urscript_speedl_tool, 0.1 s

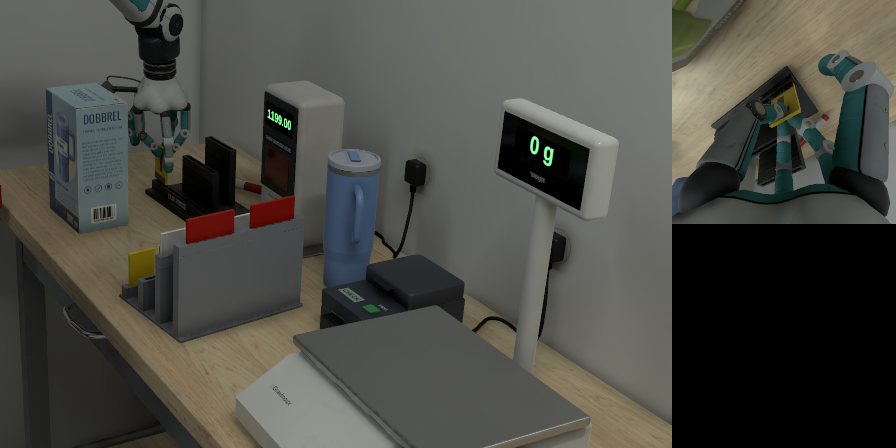R -285 693 2011, 1 99 10, 81 -7 58, 2, tips 0 -7 146, 67 -22 147, 6 8 145, -6 8 144, -67 -22 147. Camera 791, 2 38 93, 100 -6 0

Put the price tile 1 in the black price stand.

speedl(in_tool([-0.002, 0.005, 0.012, 0.00, 0.00, 0.00]), a=5)
rq_move(255)
set_thumb([0.000, 0.000, 0.000])
set_index([0.000, 0.000, 0.000])
set_middle([0.000, 0.000, 0.000])
set_ring([0.000, 0.000, 0.000])
set_little([0.000, 0.000, 0.000])
